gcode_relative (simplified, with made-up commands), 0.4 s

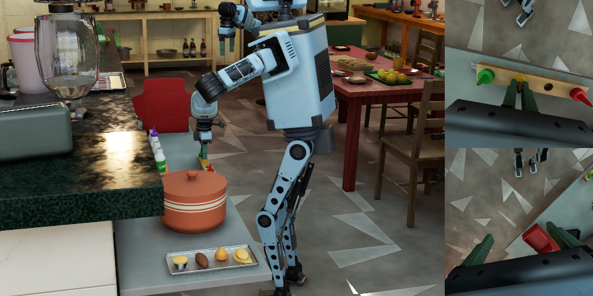R 388 -190 419, 0 1 -100, 0 100 1, 110. L 281 327 47, 0 0 -100, -58 82 0, 12. Base. Camera -724 2491 917, 37 -87 -33, -92 -39 0

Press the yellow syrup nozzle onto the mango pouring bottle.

T2 G91 G1 X2.2 Y3.1 Z27.4 A0.0 B0.0 C0.0 S0.0
